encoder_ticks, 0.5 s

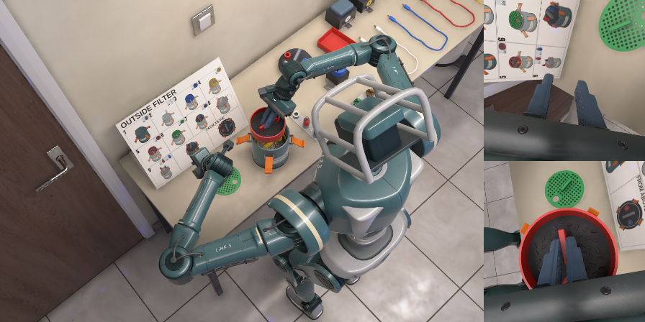R joints 77 36 -79 110 -89 65 -18, 415 -2 206, 1 55 -84, 100 -1 0, 7. L joints 79 70 -83 134 -126 80 -24, 434 267 211, 54 6 -84, -84 2 -54, 30. Torso joints 429. Base. Camera -220 553 1655, 36 -25 -90, -65 -76 -5
2920,2457,1152,3302,1035,2786,1840,7,2952,2849,1106,3578,617,2958,1779,30,429,0,0,2048

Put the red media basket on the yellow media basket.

2888,2469,1135,3336,996,2759,1859,0,2951,2849,1106,3578,617,2957,1780,30,429,0,0,2048
